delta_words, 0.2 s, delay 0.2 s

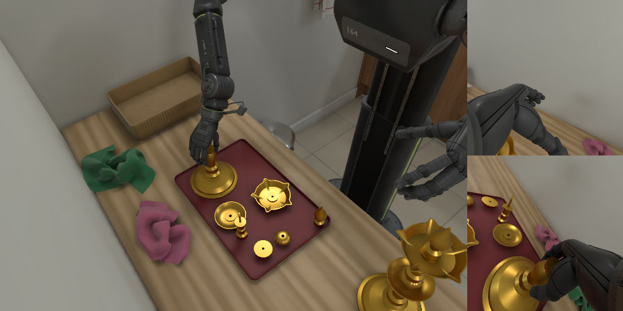R -126 737 659, 1 100 2, -53 2 -85, 45, tips 12 10 105, 18 68 105, 3 68 106, -11 66 102, -23 68 92. L 217 397 330, -77 58 25, 28 -4 96, 81, tips 13 10 103, 18 -89 104, 3 -89 105, -11 -90 102, -24 -88 86. Base. Camera 1696, -6 75 66, 100 8 0

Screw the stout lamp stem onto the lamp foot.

R left 1 up 1 tipnear 1 ccw 27 open 1t500500500i500500500m500500500r500502500l500503499 L near 1 tipaway 0 B500500500
